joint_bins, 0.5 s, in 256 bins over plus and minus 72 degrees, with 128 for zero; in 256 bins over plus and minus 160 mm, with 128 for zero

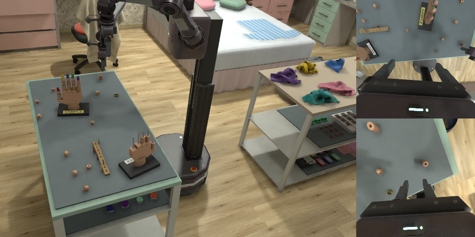R joints 109 20 -127 88 -60 19 -8, 527 -120 970, -1 0 -100, -26 -97 0, 38. L joints 147 24 -140 80 -84 52 126, 527 245 1266, 0 0 -100, 0 -100 0, 110. Torso joints 798. Base. Camera 642 1796 1978, -26 -77 -59, -96 25 10

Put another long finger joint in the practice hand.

110 133 130 112 130 120 111 87 128 128 128 129 128 128 128 255 129 128 128 128
